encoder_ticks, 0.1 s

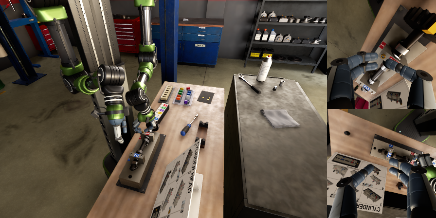R joints -7 -7 125 -26 -87 -144, 448 -221 1109, 0 0 -100, -82 57 0, 35, tips 0 -27 146, 12 25 147, -12 25 147. L joints -48 0 89 -23 -96 -74, 339 -58 928, -14 -24 -96, 49 83 -27, 14, tips 0 16 129, 12 -15 131, -12 -14 131. Torso joints 838. Base. Camera 907 -402 1599, -59 52 -62, 68 73 -2
1963,1968,3476,1757,1059,415,35,0,-27,146,12,25,147,-12,25,147,1500,2052,3059,1786,951,1212,14,0,16,129,12,-15,131,-12,-14,131,838,0,0,2048

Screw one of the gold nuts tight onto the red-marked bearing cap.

1963,1968,3476,1757,1058,415,35,0,-27,146,12,25,147,-12,25,147,1512,2059,3051,1873,815,1582,14,0,16,130,12,-16,131,-12,-15,130,838,0,0,2048
